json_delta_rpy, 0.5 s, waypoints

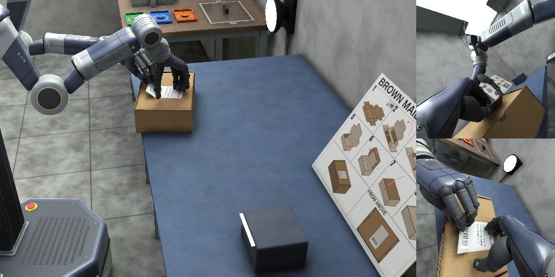R 528 -47 920, -6 -9 -99, 56 82 -11, 68, tips 15 6 125, 20 91 125, 5 86 125, -12 89 122, -27 89 109. L 468 -4 929, 57 -59 -58, -39 42 -82, 2, tips 13 -36 125, 20 -53 125, 5 -52 125, -12 -50 121, -27 -51 110. Base. Camera 663 -1387 1638, -1 83 -55, 100 1 0

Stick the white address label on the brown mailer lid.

{"right": {"position": {"x": 0.1, "y": -2.3, "z": -7.7}, "rotation": {"roll": -1.1, "pitch": 1.1, "yaw": -0.4}, "grip": 0.76, "thumb": {"thumb_x": 0.1, "thumb_y": -0.2, "thumb_z": 0.0}, "index": {"index_x": 1.5, "index_y": 0.2, "index_z": 0.6}, "middle": {"middle_x": -2.5, "middle_y": 8.8, "middle_z": 1.4}, "ring": {"ring_x": 0.0, "ring_y": -0.4, "ring_z": 0.0}, "little": {"little_x": -0.1, "little_y": 1.4, "little_z": -0.8}}, "left": {"position": {"x": -0.7, "y": -0.3, "z": 6.1}, "rotation": {"roll": -0.1, "pitch": 0.0, "yaw": -0.1}, "grip": 0.36, "thumb": {"thumb_x": 2.5, "thumb_y": 17.2, "thumb_z": -2.4}, "index": {"index_x": 1.1, "index_y": -15.4, "index_z": 0.9}, "middle": {"middle_x": 0.0, "middle_y": -17.1, "middle_z": 0.0}, "ring": {"ring_x": 0.0, "ring_y": -17.6, "ring_z": 0.2}, "little": {"little_x": -0.6, "little_y": -18.9, "little_z": 0.2}}}
